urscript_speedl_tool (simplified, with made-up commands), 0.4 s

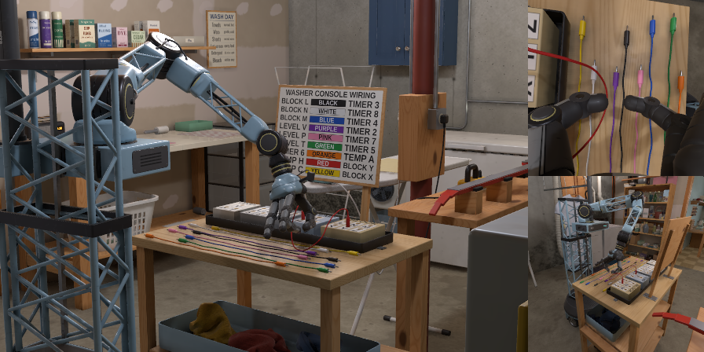R 108 540 2273, 31 88 -35, -63 -8 -77, 20, tips 0 -23 158, 30 125 157, 0 21 160, -30 125 157. Base. Camera 607, 0 16 99, 100 1 0

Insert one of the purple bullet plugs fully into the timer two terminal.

speedl(in_tool([-0.004, 0.002, 0.004, -0.02, 0.05, 0.00]), a=5)
rq_move(221)
set_thumb([0.000, 0.000, 0.000])
set_index([0.000, 0.000, 0.000])
set_middle([0.000, 0.000, 0.000])
set_ring([0.000, 0.000, 0.000])
set_base([0.000, 0.000, 0.000])
